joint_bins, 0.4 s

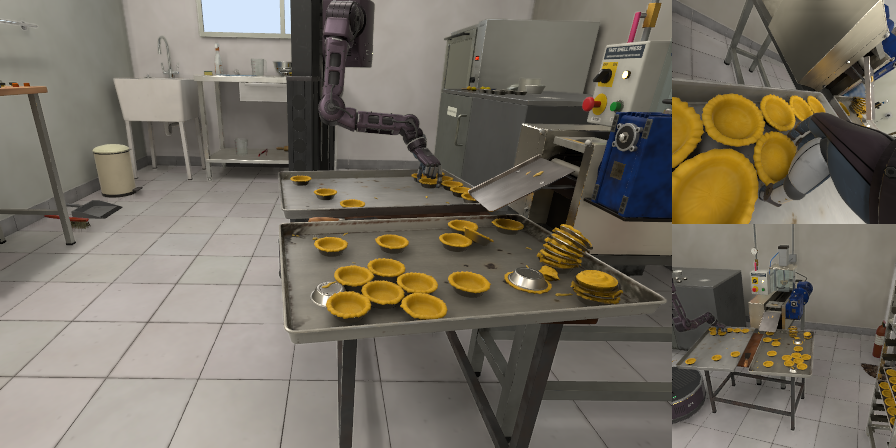R joints -4 22 -17 97 -10 -62 55, 419 -233 20, 0 0 -100, 88 -47 0, 43, tips 12 2 104, 12 77 106, 5 38 54, -9 35 48, -18 34 44. Torso joints 608. Base. Camera 561 -1525 359, -32 87 -37, 94 35 2

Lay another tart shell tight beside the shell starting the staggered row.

128 129 129 134 130 123 126 159 128 124 128 128 133 128 128 128 129 128 128 129 128 128 128 128 128 128 128
